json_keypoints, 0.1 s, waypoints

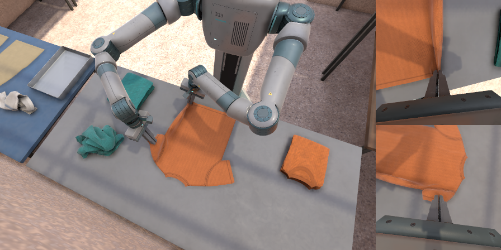R 664 -179 95, 6 28 -96, 100 1 6, 3. L 361 -115 35, 0 -19 -98, 0 -98 19, 4. Base. Camera 863 145 979, -35 -21 -91, -39 92 -6
{"right": {"points": [656.7, -213.2, 210.0, 652.0, -179.2, 94.4, 675.1, -179.1, 95.8]}, "left": {"points": [361.2, -92.2, 152.5, 361.2, -127.2, 37.1, 361.3, -103.6, 32.5]}, "base": [0.0, 0.0, 0.000]}

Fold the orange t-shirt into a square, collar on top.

{"right": {"points": [657.7, -186.7, 221.1, 654.7, -156.9, 104.5, 675.1, -156.8, 105.8]}, "left": {"points": [361.3, -78.8, 156.9, 360.7, -118.8, 43.3, 360.7, -99.4, 38.2]}, "base": [-0.1, 0.2, 0.000]}
